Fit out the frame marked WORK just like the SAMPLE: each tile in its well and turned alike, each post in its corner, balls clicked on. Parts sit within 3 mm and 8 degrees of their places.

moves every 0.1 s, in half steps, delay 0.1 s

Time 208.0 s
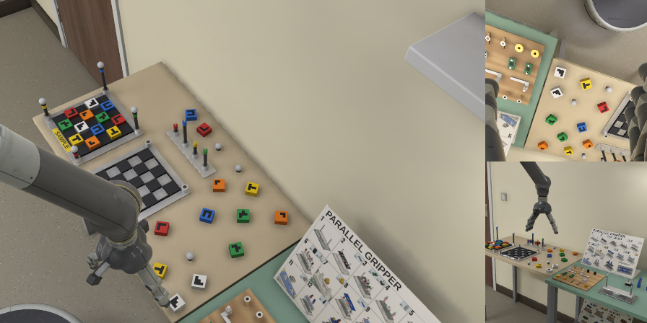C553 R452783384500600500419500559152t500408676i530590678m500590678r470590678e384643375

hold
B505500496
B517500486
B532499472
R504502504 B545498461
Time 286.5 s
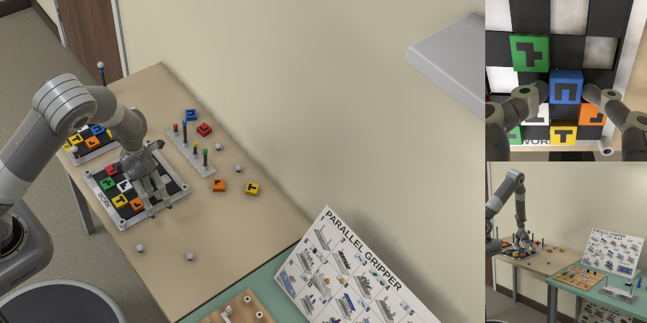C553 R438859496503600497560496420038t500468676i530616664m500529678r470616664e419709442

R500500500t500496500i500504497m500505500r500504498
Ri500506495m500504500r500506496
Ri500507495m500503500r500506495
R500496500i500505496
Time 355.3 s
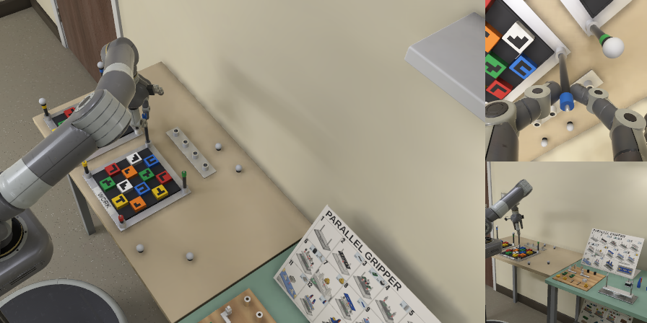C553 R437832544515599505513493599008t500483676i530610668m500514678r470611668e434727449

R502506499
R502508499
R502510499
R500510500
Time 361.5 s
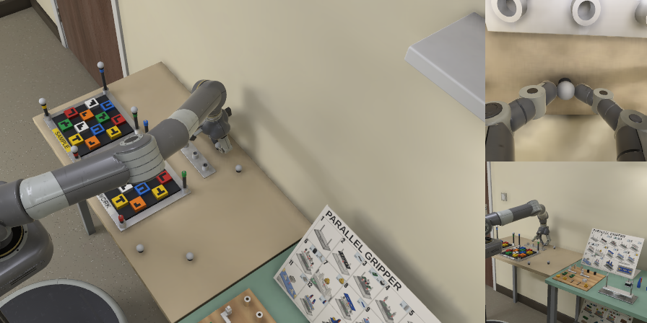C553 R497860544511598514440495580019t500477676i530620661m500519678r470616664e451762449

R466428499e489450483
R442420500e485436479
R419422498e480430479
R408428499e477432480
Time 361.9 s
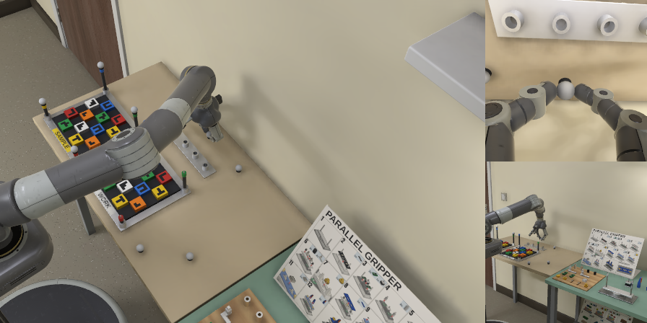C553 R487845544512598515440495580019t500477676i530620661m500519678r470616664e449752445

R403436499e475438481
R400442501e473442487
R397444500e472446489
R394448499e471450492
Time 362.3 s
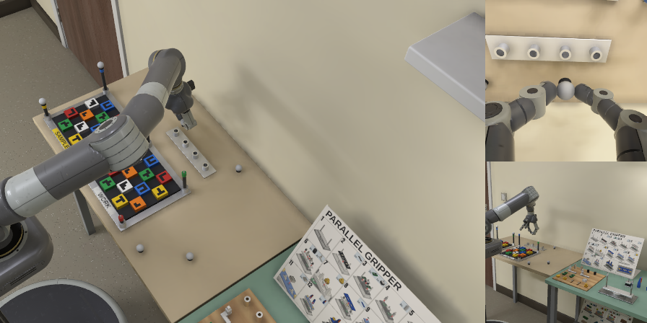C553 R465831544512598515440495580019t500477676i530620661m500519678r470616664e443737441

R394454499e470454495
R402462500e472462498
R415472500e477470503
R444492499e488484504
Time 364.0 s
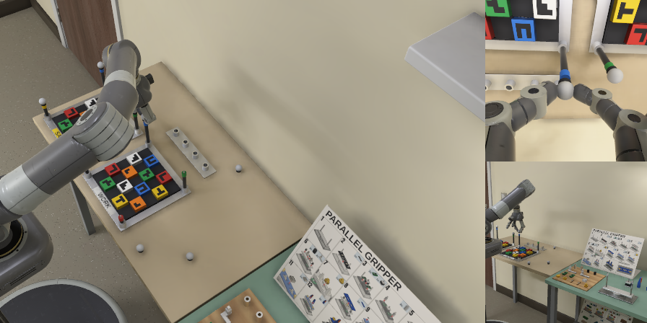C553 R437827543511598515440494580016t500478676i530616665m500517677r470609668e437726439

R503510501i500493505r500492505
R499508498i500494503r500492505
R499506498
hold
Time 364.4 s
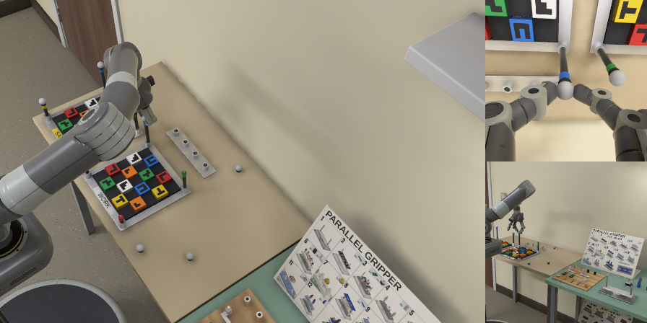C553 R438829543511598515440494580016t500478676i530606671m500517677r470601674e437727440

Ri500494503
R500502500i500492504
hold
R500508500i500494503
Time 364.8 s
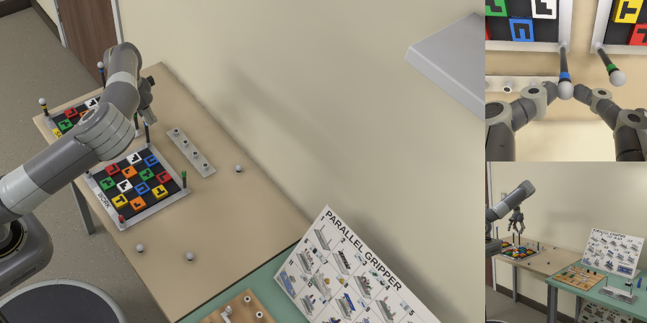C553 R438829543511598515440494580016t500478676i530601673m500517677r470599675e437727440

R500514500
R500520500
R502524499
R502524499
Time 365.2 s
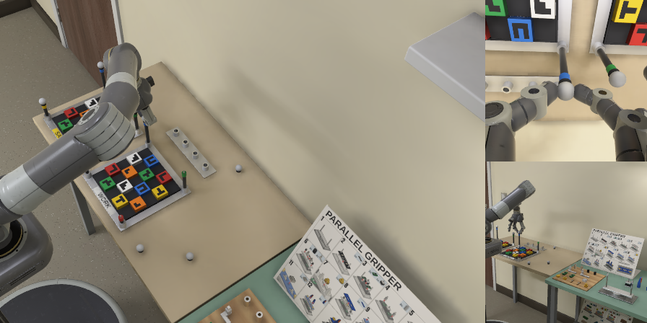C553 R438830544511598516440494580015t500479675i530595676m500518677r470599675e437728441

R501522497
R501512497
R501500497e503504496
R502494499
R503488501
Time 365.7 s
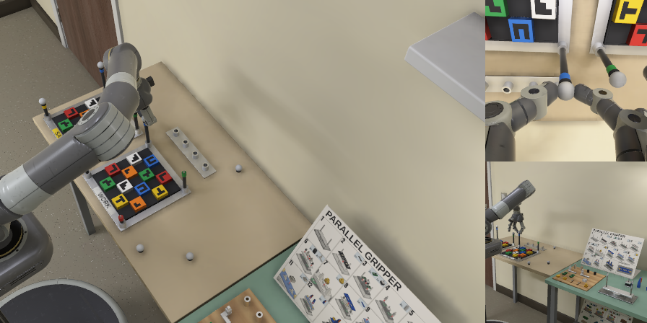C553 R437829543511598515440494580016t500479675i530595676m500518677r470599675e437728440

R500488500
hold
hold
hold
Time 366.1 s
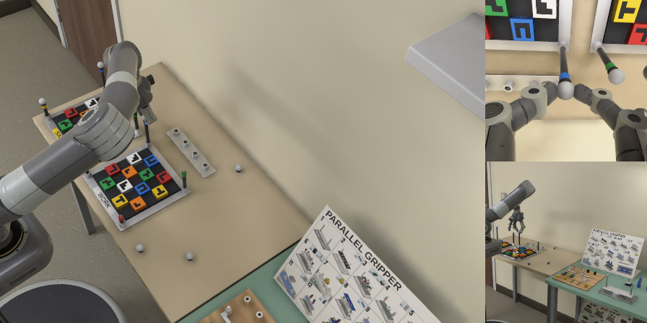C553 R438828543511598515440494580016t500479675i530595676m500518678r470599675e437727440

R500506500t500512496m500482493
R500512500t500501500m500499500
Rt500499500m500501500
Rt500497500m500502500
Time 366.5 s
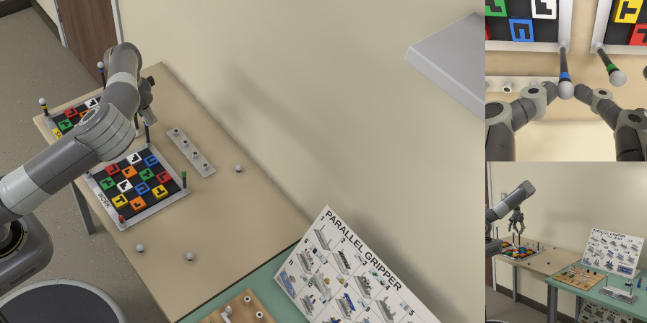C553 R438829544511598515440494580018t500478676i530595676m500519678r470599675e438728440

Rt500496499m500503499
Rt500493500i500508496m500507500r500507496
R500500500t500493500i500517491m500507500r500515491
Rt500496500i500517490r500520487
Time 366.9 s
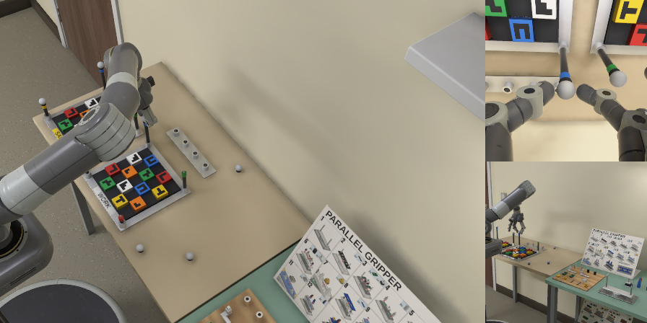C553 R438829543511598515440494580028t500473675i530599675m500524678r470602673e438728440

Ri500516489m500502500r500517487
R500498500i500513490r500510492
R500486500i500511491r500505496
R504476500i500508494r500503497
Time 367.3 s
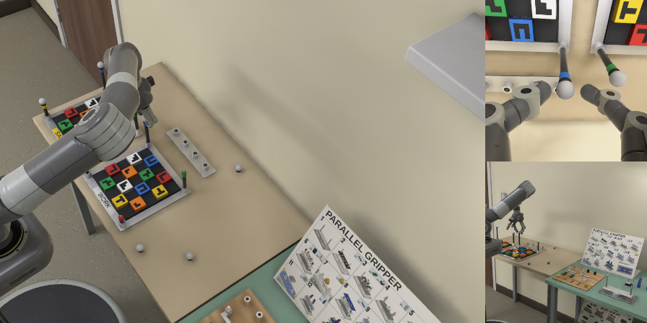C553 R438829543511598515440494580034t500470675i530619662m500527678r470618663e437728440

R525478501r500505496
R549486504r500504496
R579498514e516524505
R599506524e522538518
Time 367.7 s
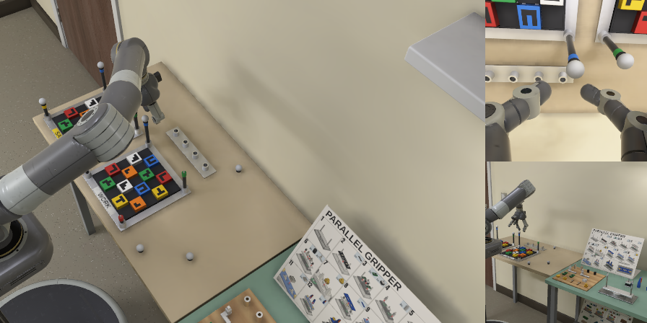C553 R445824544511598515440494580034t500470675i530625657m500527678r470623658e437727439

R610512528e522544527
R615514525499500498500e520546530
R615518512e519546524
R616522496e520544513
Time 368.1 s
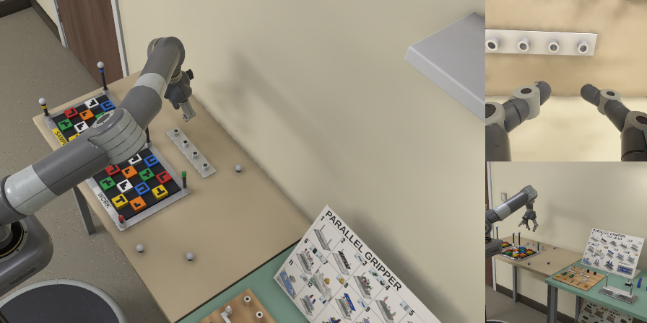C553 R470827550510598514440495580034t500470675i530625657m500527678r470625657e442736445

R610526470e521536494
R602530449501500497500e522530473
R590532430e524526459
R581536421e522524451
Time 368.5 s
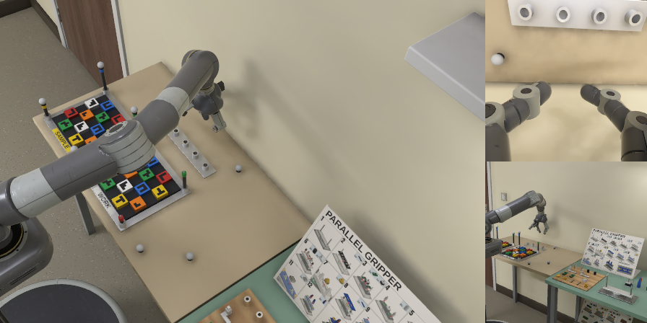C553 R493833542510598514440495580034t500470675i530625657m500527678r470625657e447745444

R578544419e521526452
R572552424499500498500e520532459
R559562444
R547568463
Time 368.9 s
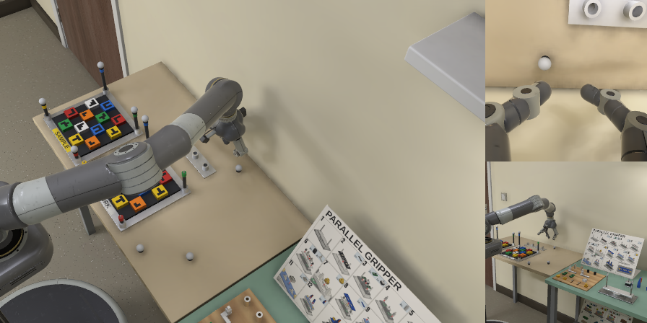C553 R509844525511598514439495579034t500470675i530625657m500527678r470625657e451751434

R527556482
R508536494
R500516500
R498504501
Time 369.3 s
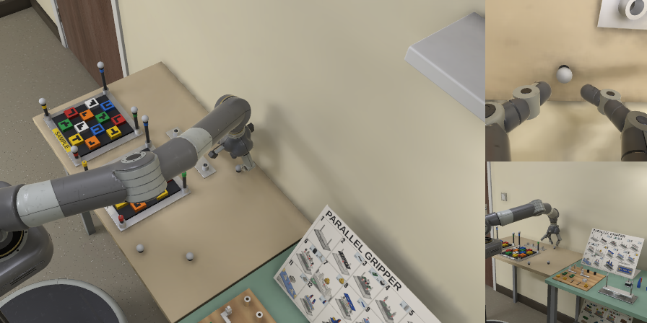C553 R514854522511598514440495580034t500470675i530625657m500527678r470625657e454758433

R500500500
hold
R500502500
R500512500
R500522500
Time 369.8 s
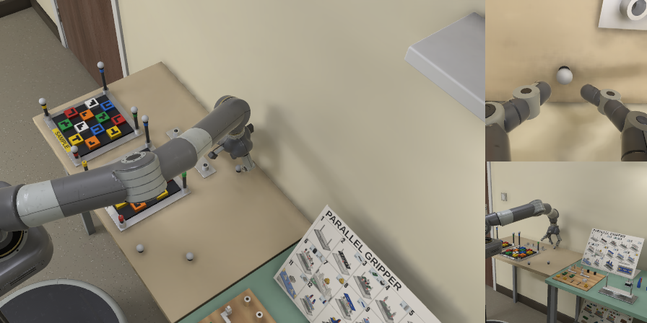C553 R514855522511598514440496580034t500470675i530625657m500527678r470625657e454759433

R500528500
R500528500t500503500m500496500
R500522500t500511500m500488500
R500514500
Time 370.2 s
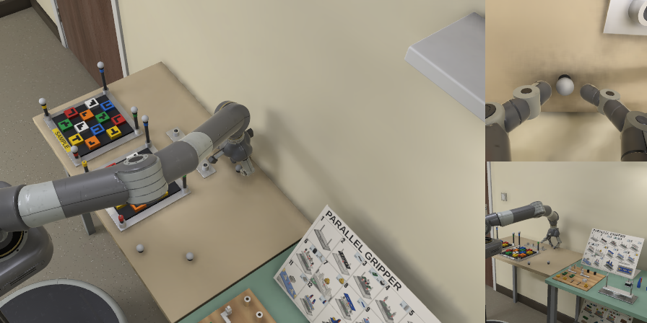C553 R514861522511598514440496580031t500471675i530625657m500526678r470625657e454762434

Rt500510501m500495500
Rt500499500m500498499
Rt500500499i500498502m500496498r500497503
Rt500499499i500497503r500495504
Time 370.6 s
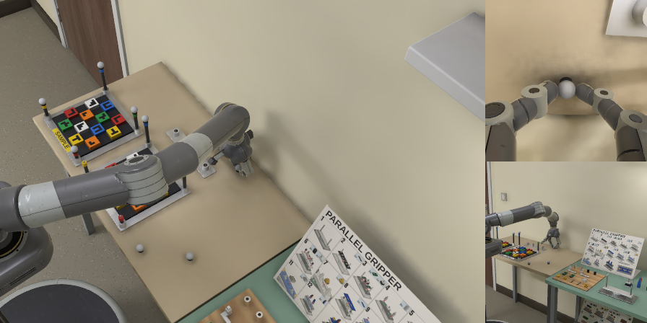C553 R514862522511598514440496580019t500478676i530625657m500520679r470625657e455762434

Ri500496503r500494505
Rm500497499r500494505
Ri500498502
R500498500i500496503r500497502
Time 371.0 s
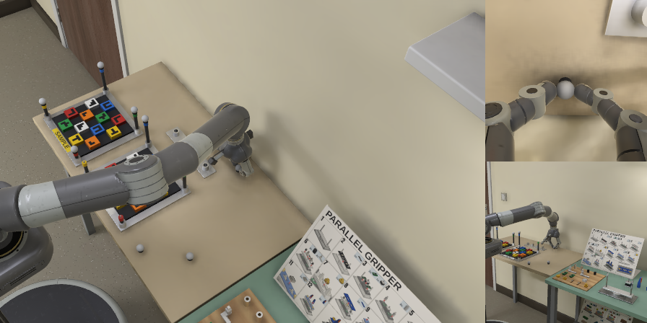C553 R514862522511598514440496580019t500477676i530620661m500519678r470618662e455762434

R500486500e500498496
R496470497500506500500e497486490
R476448487500524500500e491454478
R453430477500542500500
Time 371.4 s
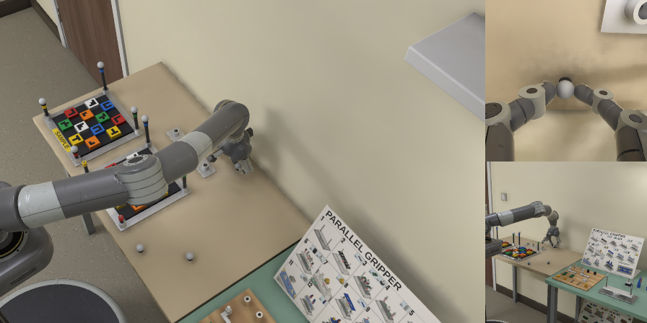C553 R513858521512598514443496582019t500476676i530616664m500519678r470616664e454761433

R437428469500556500500
R432438462499566503500
R427444461499570503500e465422475
R422444461499574503500e460426478
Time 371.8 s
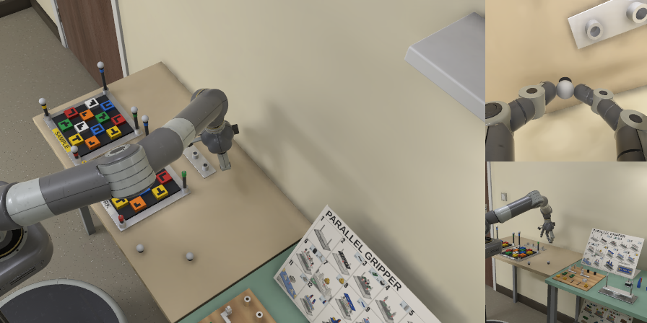C553 R500843514517598508484495599019t500476676i530616664m500519678r470616664e449743426

R417444459499578503500e455426482
R414444458498578501500e453426486
R418452456498570501500e453434486
R424460460499556503500e456446484
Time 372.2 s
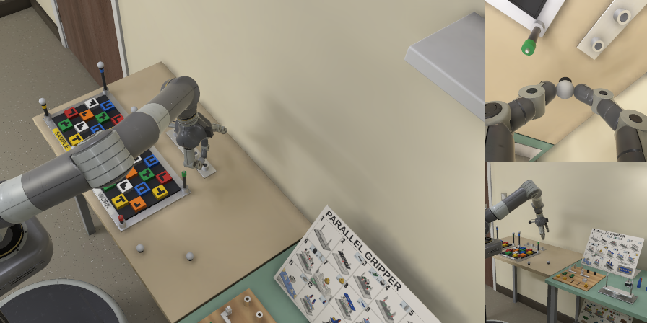C553 R482831505519598498540494591019t500476676i530616664m500519678r470616664e439726421

R445480470499536503500
R468500485499518503500
R487514496499508503500
R497516499
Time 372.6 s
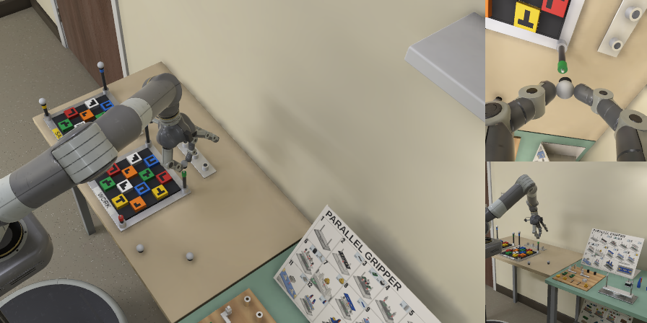C553 R472828499517598493561495579019t500476676i530616664m500519678r470616664e432718418

R500510500
R500504500
hold
hold
R500504500496500504500
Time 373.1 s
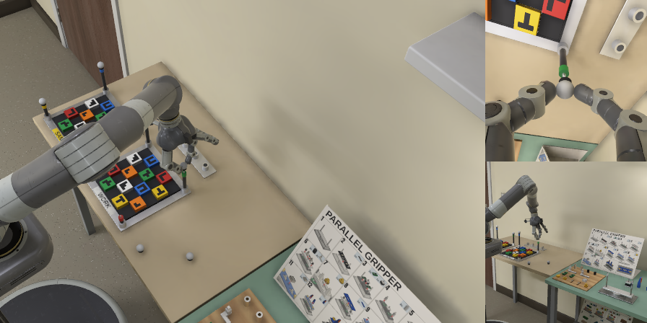C553 R471830499517598493561495579019t500476676i530616664m500519678r470616664e433719419

R501510502491500509500t500507498i500499501m500490497r500499501
R502514504t500515494i500496503m500478491r500496503
R502514499t500523490i500492505m500468484r500494504
R500510496500500500500t500523490i500492505m500468484r500492505
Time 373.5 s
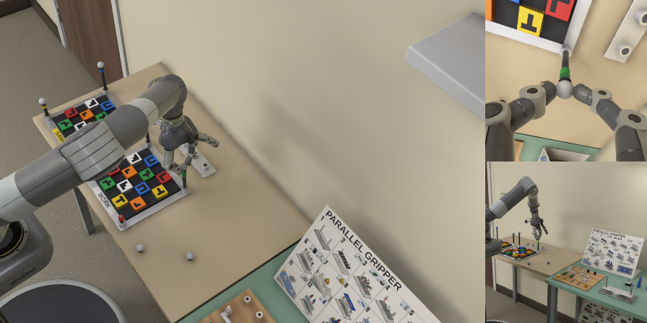C553 R472832499513599489561501579017t500477676i530615665m500517677r470615665e435721422

R503510496t500523490i500492505m500467484r500492505
R504512500i500492505r500492505
R500512500i500492505r500492504
Ri500492504r500492504
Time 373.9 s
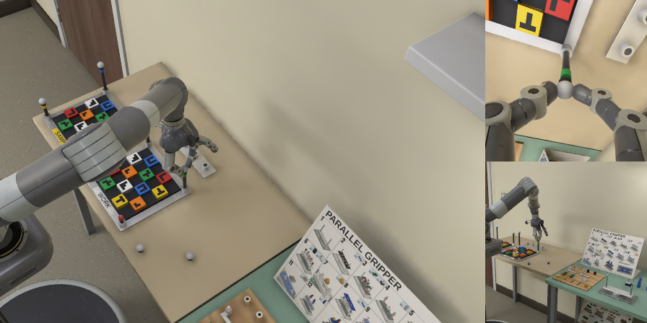C553 R472834499513599489561501579015t500479675i530605671m500517677r470606670e436722422

Ri500494503r500493504
hold
Ri500496502r500496502
hold
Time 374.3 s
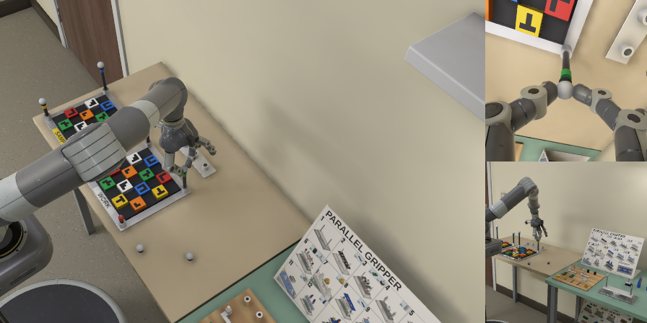C553 R472834499513599489561500579015t500479675i530598675m500517677r470597675e436722422

R500500500
R500490500
R500482500e496496493
R499476498
